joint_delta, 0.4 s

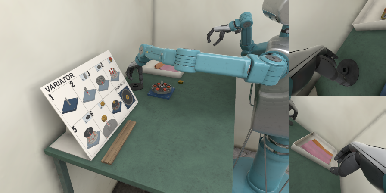R joints 71 30 -26 135 35 -111 42, 533 -170 204, 34 5 -94, 93 15 35, 24, tips 15 27 124, 21 66 125, 4 66 125. L joints 112 37 -108 58 86 -47 27, 747 317 48, 0 0 -100, -100 1 0, 66, tips 15 0 126, 17 -95 127, 2 -67 118. Torso joints 163. Base. Camera -22 1084 565, 58 -64 -50, -74 -67 0

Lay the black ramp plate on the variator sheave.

Rt500500500m500499500 L500500500500500500500530t500511497i504489497m502460507
